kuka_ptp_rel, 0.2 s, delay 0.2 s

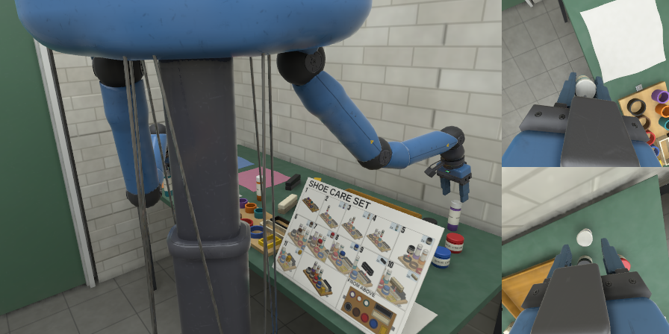R joints 64 37 60 0 -79 0, 356 -788 142, 14 -28 -95, -90 -44 0, 58. L joints 5 6 108 0 -88 0, 556 258 161, 44 4 -90, 9 -100 0, 35. Torso joints 759. Base. Camera -823 -110 680, 94 2 -33, 1 -100 -3

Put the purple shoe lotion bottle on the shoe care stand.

R: PTP_REL {A1 0.00, A2 1.20, A3 -4.13, A4 0.00, A5 2.92, A6 -0.02}
R: GRIP(55.0)
L: GRIP(0.0)
